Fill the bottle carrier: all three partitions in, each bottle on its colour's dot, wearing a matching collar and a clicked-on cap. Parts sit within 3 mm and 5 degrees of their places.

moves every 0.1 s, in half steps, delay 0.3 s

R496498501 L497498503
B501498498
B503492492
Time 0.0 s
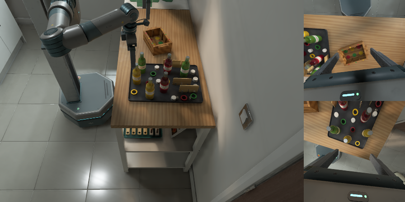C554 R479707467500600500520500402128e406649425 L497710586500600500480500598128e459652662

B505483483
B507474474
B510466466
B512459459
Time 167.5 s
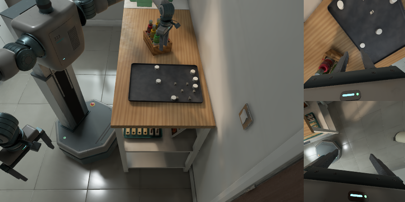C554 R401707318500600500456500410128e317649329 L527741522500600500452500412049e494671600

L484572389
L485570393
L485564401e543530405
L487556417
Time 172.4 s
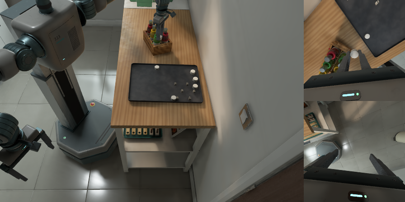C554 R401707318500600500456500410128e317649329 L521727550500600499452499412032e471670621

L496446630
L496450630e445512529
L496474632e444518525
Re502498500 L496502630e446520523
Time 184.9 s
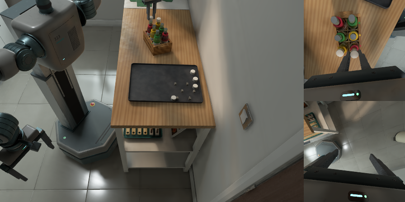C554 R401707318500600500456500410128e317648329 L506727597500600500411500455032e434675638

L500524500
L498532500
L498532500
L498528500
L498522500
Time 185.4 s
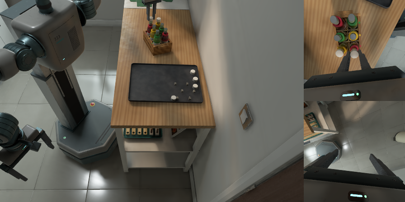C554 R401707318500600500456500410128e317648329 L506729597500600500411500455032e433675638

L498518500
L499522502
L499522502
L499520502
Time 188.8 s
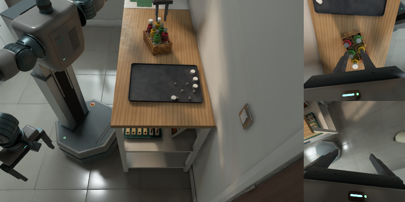C554 R401707318500600500456500410128e317649329 L526719574499600500401499488049e462671627

L563540426500546498500e573496444
L563542428500548498500e571500444
L563546429500548498500e567504443
L562550430500548498500e568506439
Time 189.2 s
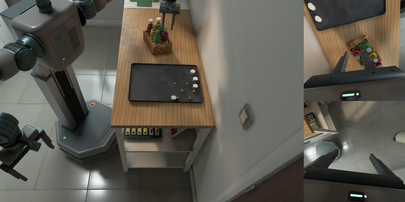C554 R401707318500600500456500410128e317648329 L537726561499600500401499515049e476670618

L562552430500546498500
L562554430500546498500
L563554429500546498500
L565556427500548498500
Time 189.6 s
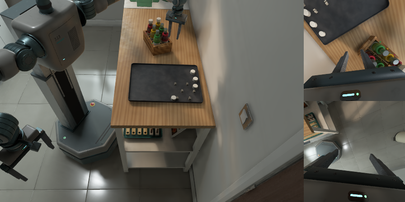C554 R401707318500600500456500410128e317649329 L549736548499600500411499545049e487671608

L566556425500548498500
L569560420500548498500
L573560417500546498500
L574564415500544498500e560528389
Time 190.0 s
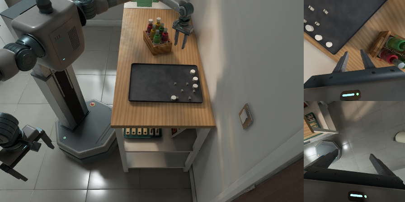C554 R401707318500600500456500410128e317649329 L559744537499600500424499565049e498674595

L576564414500542498500e558526379
L573564419500536498500
L567560427500530498500
L552548442499522496500
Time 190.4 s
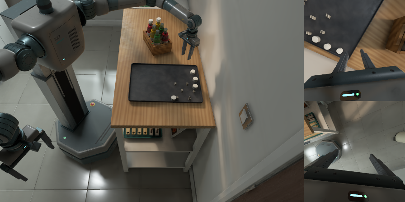C554 R401707318500600500456500410128e317649329 L573757521499600500446499584049e508678577

L535536459499516496500
L519520477
hold
L502502500
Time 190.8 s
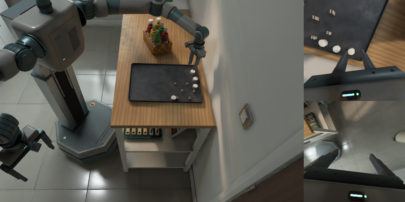C554 R401707318500600500456500410128e317649329 L581764511499600500457499590049e513683561

hold
hold
hold
L499518502
L499536502
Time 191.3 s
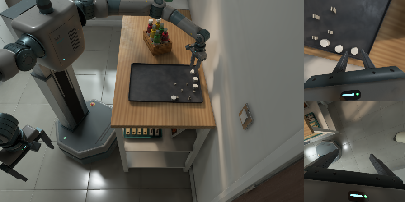C554 R401707318500600500456500410128e317649329 L583766510500600500458500591049e514684559

L499548502
L498544500
L498530500500500500500
hold
hold
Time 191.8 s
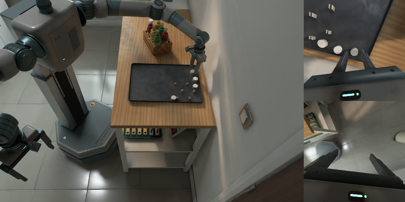C554 R401707318500600500456500410128e317649329 L583772510500600500458500591049e514687558

L499498502500500500460
L499498502500500500460
L499498502500500500460
L498498500500500500490
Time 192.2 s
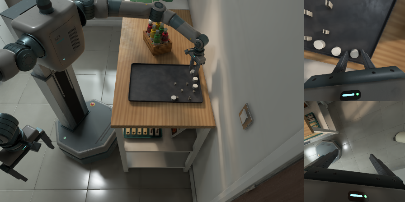C554 R401707318500600500456500410128e317649329 L583774510500600500458500591048e514688557

L498494500500500500490
L499476502500500500490
L496452507
L483424525
L467408545
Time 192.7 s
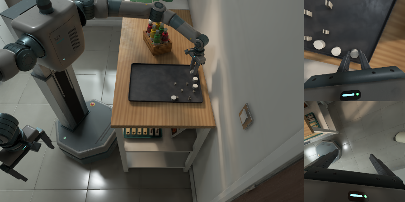C554 R401707318500600500456500410128e317649329 L583774510500600500458500591032e514688557

L449404570
L436408587
L430414597
L427416599
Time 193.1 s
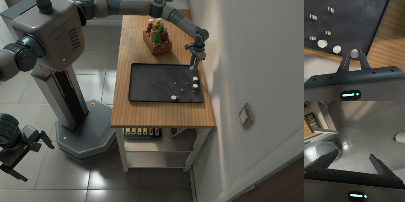C554 R401707318500600500456500410128e317649329 L580762514500600500458500591032e511681568

L425418600
L425418600
L425418600
L427418599
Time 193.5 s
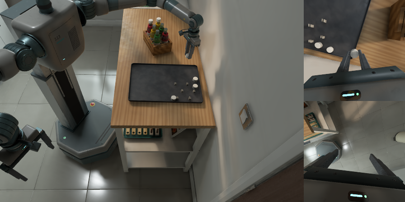C554 R401707318500600500456500410128e317649329 L569748530501600500458500591032e503675588

L425418600
L427418599
L425418600
L425418600
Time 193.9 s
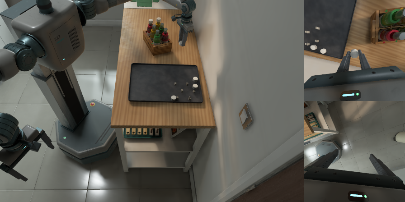C554 R401707318500600500456500410128e317649329 L557734546501600500458500591032e491671604

L425420600
L425426602
L422452607
L421486607
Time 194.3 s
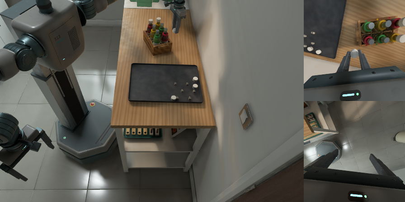C554 R401707318500600500456500410128e317649329 L545721563501600500458500591032e478669617

L428532595
L444562575e420518546
L464572548e445516529
L481562525e469512518
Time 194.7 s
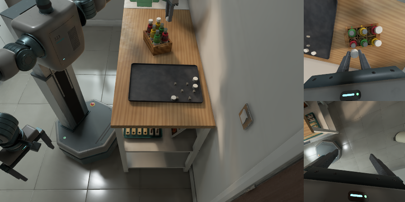C554 R401707318500600500456500410128e317649329 L531715582500600500458500591032e462670627

L492538510e486506510
hold
hold
hold
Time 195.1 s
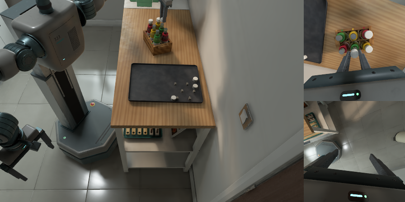C554 R401707318500600500456500410128e317648329 L527725588500600500458500591032e455672631

hold
hold
L500510500
L500522500
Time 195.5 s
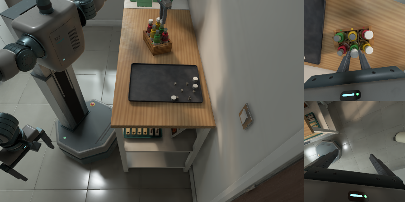C554 R401707318500600500456500410128e317649329 L527727588500600500458500591032e455672631

L498532500
L498532500
L498528500
L498524500
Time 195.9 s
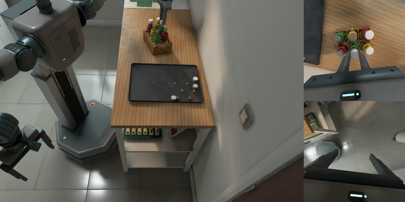C554 R401707318500600500456500410128e317649329 L527730588499600500458500591032e455672631

L498518500
L498522500
hold
hold
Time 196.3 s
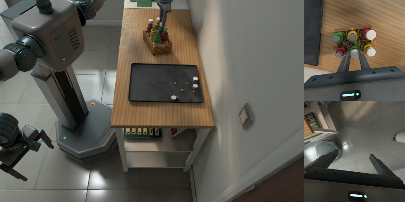C554 R400707318500600500456500410128e317648329 L527733588500600500458500591032e454672631

L499508502
L499496502498500500500
L499492502
L499488502
hold
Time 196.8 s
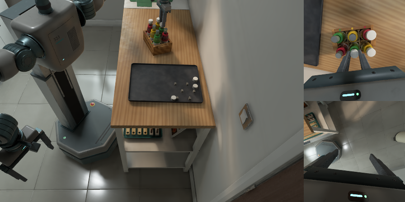C554 R400707318500600500456500410128e317648329 L527733588500600500458500591032e454672631

hold
hold
hold
hold
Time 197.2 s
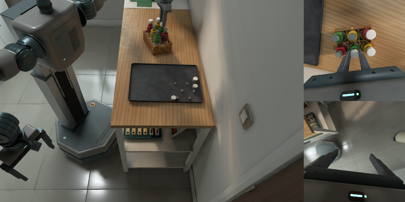C554 R401706318500600500456500410128e317649329 L527732588500600500458500591032e454672631

hold
L500498500
L498500499
L498504499500500500511
hold
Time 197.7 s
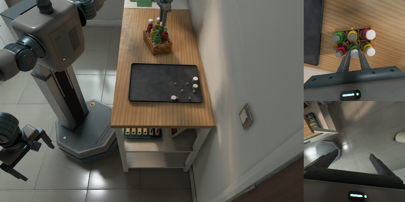C554 R401707318500600500456500410128e317649329 L527732588500600500458500591032e454672631

hold
hold
L498496500
L498478500
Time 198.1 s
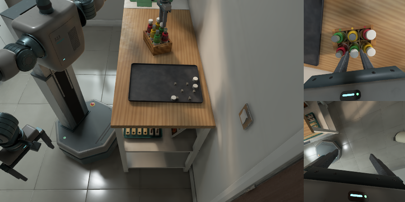C554 R401707318500600500456500410128e317649329 L527733588500600500458500591043e454672631

L500454498500500500506
L507424484
L516406465
L532414435
L544438409
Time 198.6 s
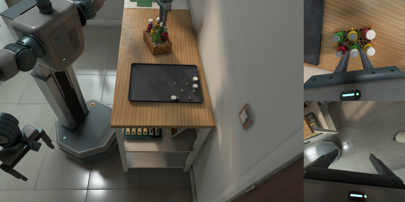C554 R401707318500600500456500410128e317649329 L527728588500600500458500591049e455672631

L552480391e593482441
L555516386e590484438
L557542386e586488437
L555552386e583492433
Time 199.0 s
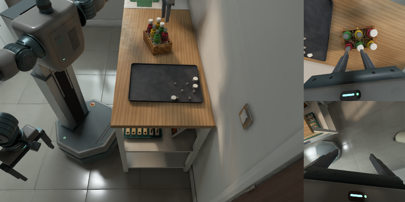C554 R401707318500600500456500410128e317648329 L534715574500600500458500591049e468670623

L555556386e582498429
L555556386
L555558386
L557558386
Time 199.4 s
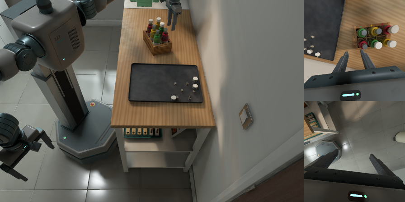C554 R401707318500600500456500410128e317649329 L544723555499600500458500591049e483668612

L557558386
L555558386
L555558386
L555558386
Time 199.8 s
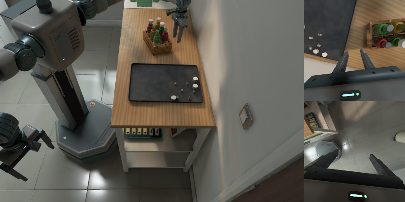C554 R401707318500600500456500410128e317649329 L554733535499600500458499591049e496670598

L557558386
L557556386
L557558386e547522376
L558556388
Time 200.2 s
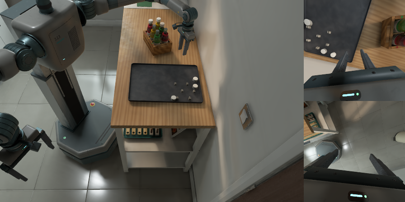C554 R401707318500600500456500410128e317649329 L562742518499600500458500591049e507674580

L558558388
L556558390
L553556395
L548554406
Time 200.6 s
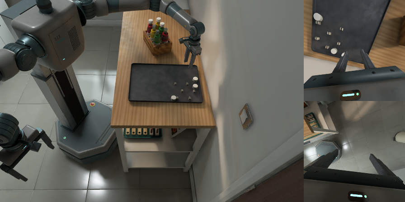C554 R401707318500600500456500410128e317649329 L572752499499600500458500591049e515678558

L538546427
L527536448
L514522474
hold
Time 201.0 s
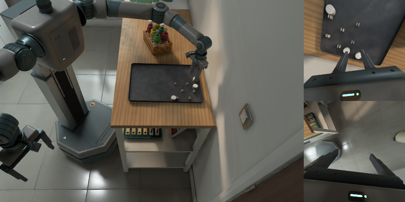C554 R401707318500600500456500410128e317649329 L580762481499600500458500591049e517683535

L502502500
hold
hold
hold
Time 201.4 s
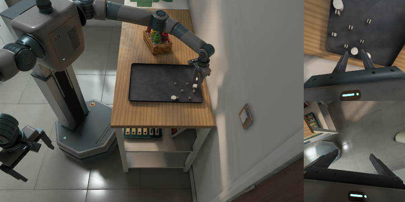C554 R401707318500600500456500410128e317649329 L583766476499600500458500591049e517685528

L499516502
L499536502
L497548503
L497546503
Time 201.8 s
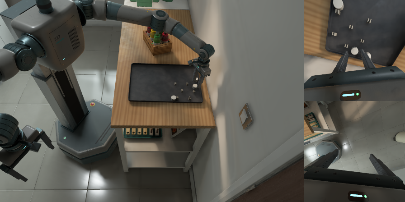C554 R401707318500600500456500410128e317649329 L583766476500600500458500591049e517685528

L499530502
hold
hold
L497500503500500500460
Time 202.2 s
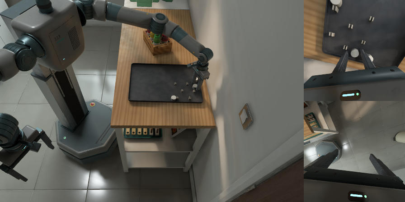C554 R401707318500600500456500410128e317649329 L583774476500600500458500591049e516689526

L497498503500500500460
L497498503500500500460
L499498502500500498490
L499494502500500498490
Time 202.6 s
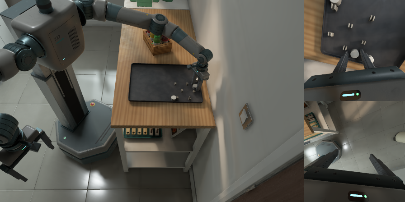C554 R401707318500600500456500410128e317649329 L583774476500600500458500591032e516690526

L499476504500500500490
L496454507
L485428522
L472412539
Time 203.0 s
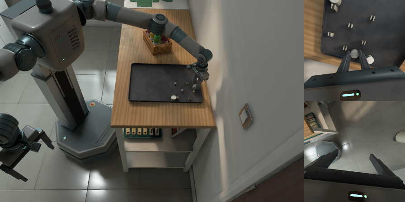C554 R401707318500600500456500410128e317649329 L583774476500600500458500591032e516689527

L454412568
L441424588
L432434602
L428438605
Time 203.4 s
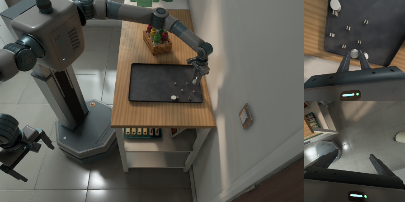C554 R401707317500600500456500410128e317649329 L580761481501600500458500591032e517682539

L427440608
L425442608
L427442608
L425442608
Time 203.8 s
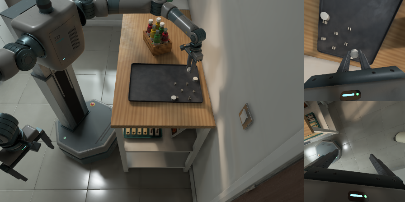C554 R401707318500600500456500410128e317649329 L567749500501600500458501591032e513677563

L426442606
L426440606
L426442606
L427440608
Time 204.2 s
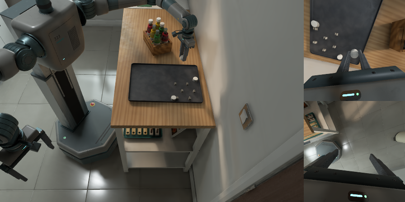C554 R401707318500600500456500410128e317649329 L555739518501600500458501591032e505672584

L427442608
L426440606
L426442606
L426440606
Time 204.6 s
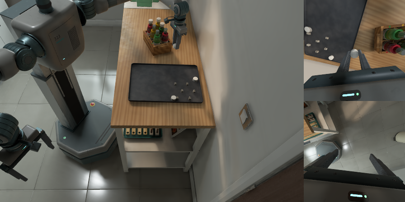C554 R401707318500600500456500410128e317649329 L544730535501600500458501591032e493670601

L428442605
L428440605
L426442606
L427448608
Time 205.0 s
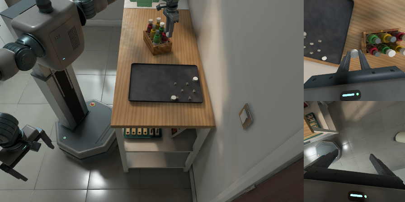C554 R401707318500600500456500410128e317649329 L533721550501600500458501591032e479668615

L425474608e403516560
L427504608e396524557
Re502496501 L437540591e402528548
L451564569e418520536
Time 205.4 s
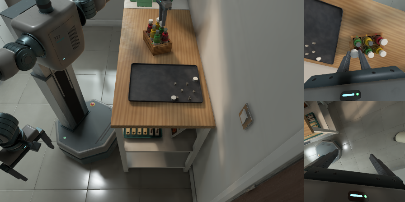C554 R401707318500600500456500410128e317648329 L522713568501600500458501591032e464669626

L471568542e442512524
L485560522e466508512
L494536508
L497518503
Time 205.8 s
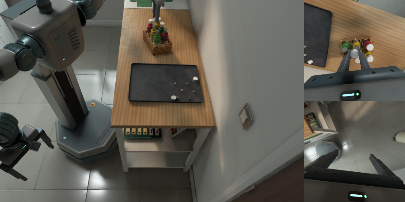C554 R401706318500600500456500410128e317648329 L513722581500600500458500591032e449673633

L496504501
hold
hold
hold
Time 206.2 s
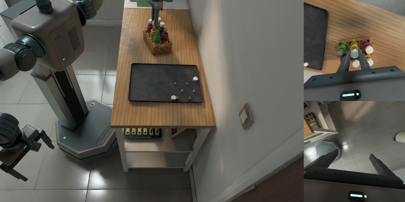C554 R401707318500600500456500410128e317648329 L512727582500600500458500591032e447674634

L498510500
L498522500
L498532500
L498532500
L498528500500500498500
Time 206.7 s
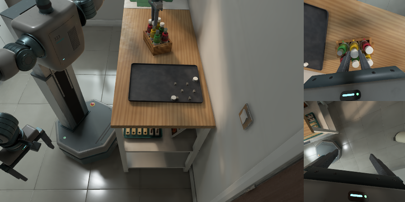C554 R401707318500600500456500410128e317648329 L512728582500600500458500591032e447674634

L498524500
L498518500
L498520500
L498522500
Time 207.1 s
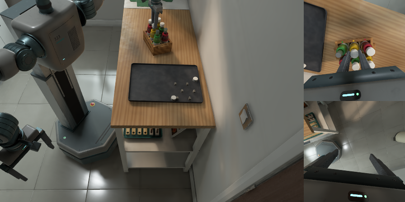C554 R401707318500600500456500410128e317648329 L512733582500600500458500591032e446673634

L499518502
L499508502
L499496502
L499492502
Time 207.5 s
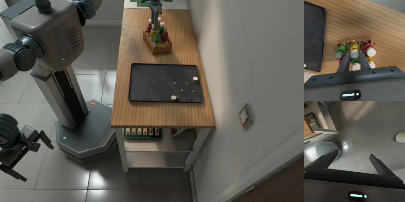C554 R400707318500600500456500410128e317648329 L512733582501600500458500591032e446673634

L498488500
hold
hold
hold
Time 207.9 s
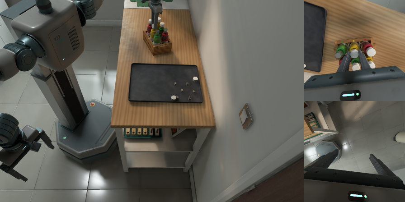C554 R401707318500600500456500410128e317648329 L513733582500600500458500591032e446673634

L498494500
hold
hold
hold
